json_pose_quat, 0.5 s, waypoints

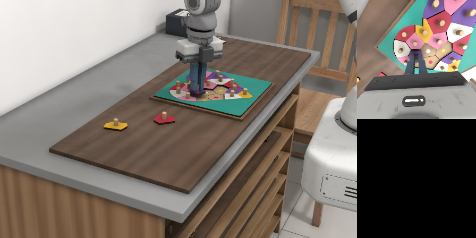R 510 -140 48, 1 -1 -100, -64 -77 0, 9. Camera 41 1165 617, 33 -84 -44, -92 -39 4
{"arm": {"position": [0.510, -0.140, 0.048], "rotation": [0.002, 0.941, -0.338, 0.004], "gripper": 0.009}}

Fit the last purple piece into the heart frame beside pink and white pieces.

{"arm": {"position": [0.510, -0.140, 0.045], "rotation": [0.001, 0.942, -0.337, 0.004], "gripper": 0.007}}
